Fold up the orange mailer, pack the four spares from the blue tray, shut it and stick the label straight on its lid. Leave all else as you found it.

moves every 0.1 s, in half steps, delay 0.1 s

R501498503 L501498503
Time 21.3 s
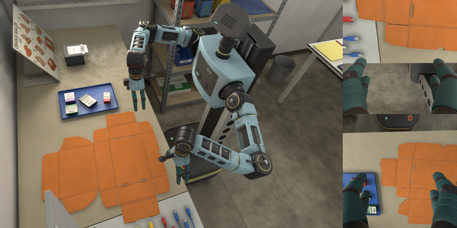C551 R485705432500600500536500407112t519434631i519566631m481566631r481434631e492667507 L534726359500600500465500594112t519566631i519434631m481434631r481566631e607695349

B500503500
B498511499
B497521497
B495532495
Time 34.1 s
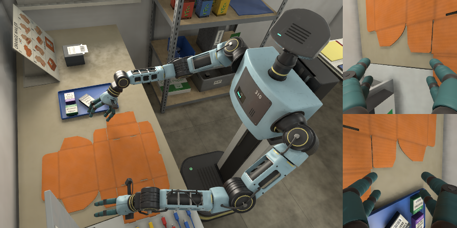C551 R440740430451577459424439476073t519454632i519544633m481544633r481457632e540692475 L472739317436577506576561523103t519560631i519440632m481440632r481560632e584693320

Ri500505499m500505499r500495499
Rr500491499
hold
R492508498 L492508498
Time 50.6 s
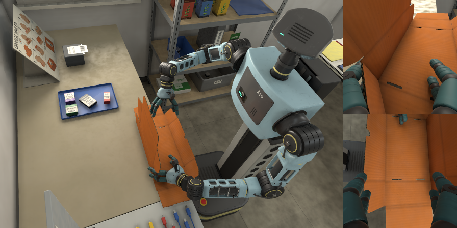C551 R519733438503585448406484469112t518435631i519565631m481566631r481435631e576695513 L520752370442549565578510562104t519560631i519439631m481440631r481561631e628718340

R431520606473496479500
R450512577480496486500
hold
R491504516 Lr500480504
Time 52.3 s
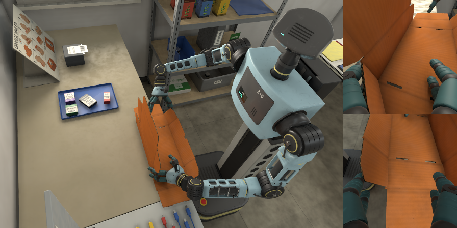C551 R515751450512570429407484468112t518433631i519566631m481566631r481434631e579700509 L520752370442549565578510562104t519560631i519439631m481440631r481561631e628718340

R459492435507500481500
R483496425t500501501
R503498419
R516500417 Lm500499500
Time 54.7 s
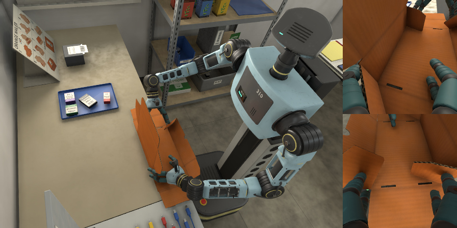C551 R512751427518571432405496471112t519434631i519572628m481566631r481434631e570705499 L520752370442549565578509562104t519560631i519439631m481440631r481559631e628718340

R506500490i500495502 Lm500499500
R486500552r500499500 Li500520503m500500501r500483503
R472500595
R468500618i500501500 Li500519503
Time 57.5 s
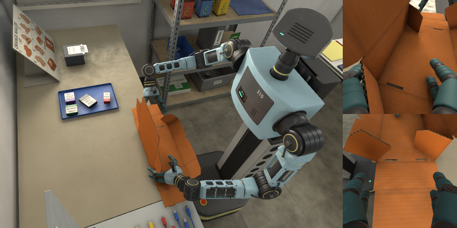C551 R507750449519571432405495468112t519434631i519566631m481566631r481433631e569700505 L520753370447552567579502561099t519560631i519445632m481440631r481559631e625717339

Li500504501r500489503
Li500503501
L499518502i500502501
L494520499m500499500
L492518498i500501500r500490502
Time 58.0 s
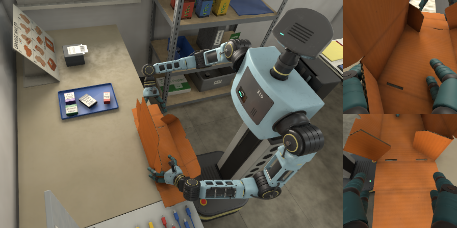C551 R507750449519571432405495468112t519434631i519566631m481566631r481433631e569700505 L520754370447552567579502561099t519560631i519444633m481440631r481559632e624717339

Li500501500
L496518500i500500499
hold
Li500499500
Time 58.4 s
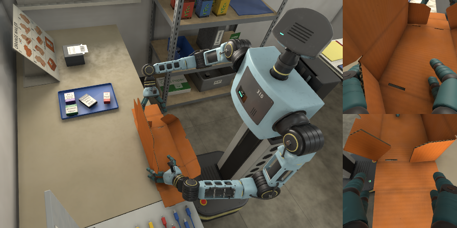C551 R507750449519570432405495468112t519434631i519566631m481566631r481433631e569700505 L519754370447552567579502561101t519560631i519443632m481439631r481562630e623717339

Li500499500m500501500r500485504
Li500499500m500501499
R506500501 Li500499500m500501500
R534502513493504496500 Lr500484504
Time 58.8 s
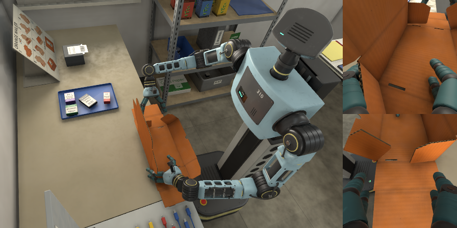C551 R507750449519570432405495468112t519434631i519566631m481566631r481433631e569700505 L519754370447552567579502561103t519560631i519441631m481440631r481563630e623717339

R567502528486510492500
R593502538482512487500 Lr500483504
R605502543480514486500 Lr500482504
R609502543480514486500
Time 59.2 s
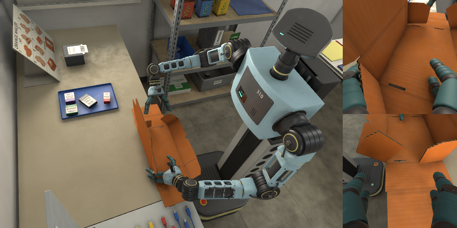C551 R515750452518566427404496473112t519434631i519566631m481566631r481433631e578699509 L519754370448553567579502561104t519560631i519440631m481440631r481562630e623717339

R610504541479514485500 Lr500482504
R610504541479514485500 Lr500482504
R604508540478514487500
R578534525475514488500 Lr500481504
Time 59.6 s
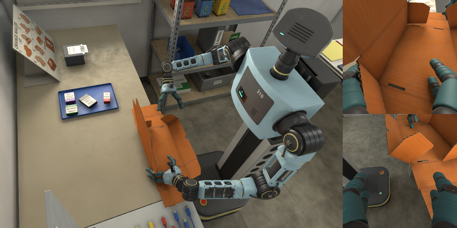C551 R533750459516556419402501481112t519434631i519566631m481566631r481433631e596697514 L519754370448553567579502561104t519560631i519440631m481440631r481562631e623717339

R545566506473512487500
R521590492472510488500 Lr500481504
R502594480474510489500
R471570467481506493500 Lr500481504
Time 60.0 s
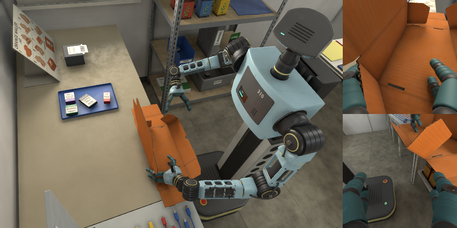C551 R543760461513540409401506488112t519434631i519566631m481566631r481433631e601702508 L519754370448553567579501561104t519560631i519439631m481440631r481561631e623717339

R440536456
R442498461
R462472478504500500500 Lr500480504
R482452492511496509500
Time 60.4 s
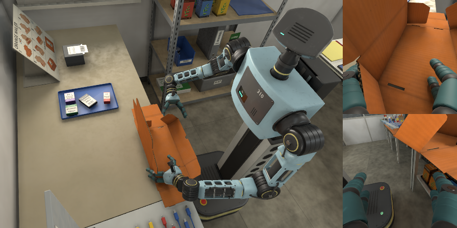C551 R536766456512533406401507490112t519434631i519566631m481566631r481433631e593706503 L519754370448553567579501561104t519560631i519439631m481440631r481561631e623717339

R490444497519494518500i500501499 Li500501500
R494442490527492525500
R495446476532494528500
R485454454528496528500i500503498
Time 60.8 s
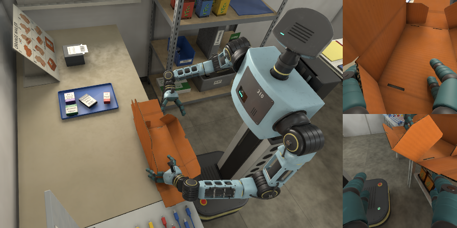C551 R534759455512543410401501488112t519434631i519564632m481566631r481433631e597703508 L519754370447552567579501561105t519560631i519439631m481440631r481561631e623717339

R471464434521500528500i500504498 Li500502501r500480504
R457480424517502526500 Li500503501
R447490420515504522500i500504499
R438494431508504514500 Li500504501
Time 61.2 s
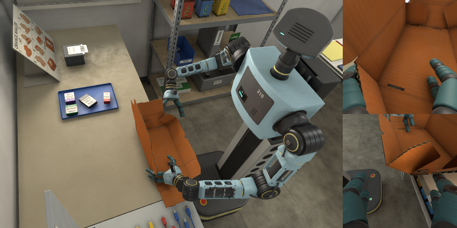C551 R531753447505557418402488486112t519434631i519566631m481566631r481433631e599701510 L519754370447552567579501561106t519560631i519438630m481440631r481560631e623717339

R432492446501502505500
R427486458500500500500
R428480465502498501500 Li500504502
R448468474502494504500i500499501
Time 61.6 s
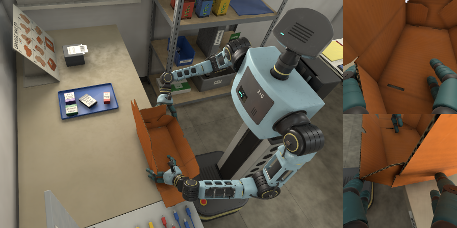C551 R519751437501560420402483486112t519433631i519568630m481566631r481433631e588705505 L519754370447552567579501561105t519560631i519439630m481440631r481560631e623717339

R472458481502490508500t499502501 Li500505502
R492458479502490508500
R502466476504490509500t500503501i500498500 L498518499493500508500
R508486475509490508500 Lr500480503
